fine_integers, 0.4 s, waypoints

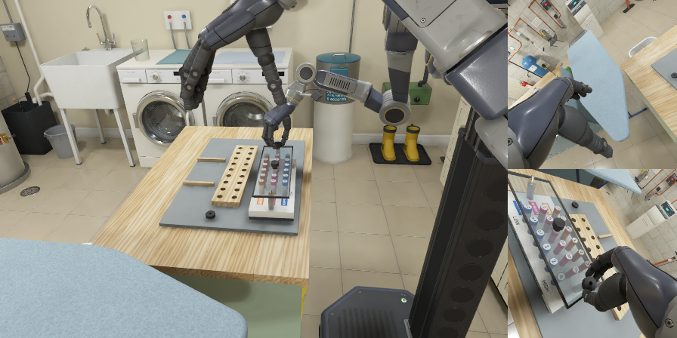R 420 -225 112, 0 1 -100, 81 58 1, 20, tips 14 29 124, 23 64 125, 6 63 125, -10 42 57, -22 42 51. L 420 361 471, 0 0 -100, -100 0 0, 96, tips 15 12 123, 21 -106 124, 4 -106 125, -13 -107 122, -28 -104 102. Base. Camera 321 816 627, 15 -85 -50, -99 -15 -5
41970,-22479,11150,-14386,-27919,-140,1995,1441,2894,12399,2334,6429,12506,593,6350,12484,-1022,4157,5651,-2174,4177,5123,41996,36143,47133,22189,-22188,-18,9600,1508,1204,12307,2107,-10568,12423,400,-10621,12530,-1251,-10690,12154,-2811,-10437,10222,0,0,0

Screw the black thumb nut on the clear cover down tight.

42027,-22473,11169,-21257,-23116,39,553,1730,4880,11802,2192,5404,12218,563,5254,12012,-1033,4373,5527,-2131,4162,5140,41986,36142,47135,22199,-22196,-7,9600,1508,1204,12307,2107,-10568,12423,400,-10621,12530,-1251,-10690,12154,-2811,-10437,10222,7,5,1
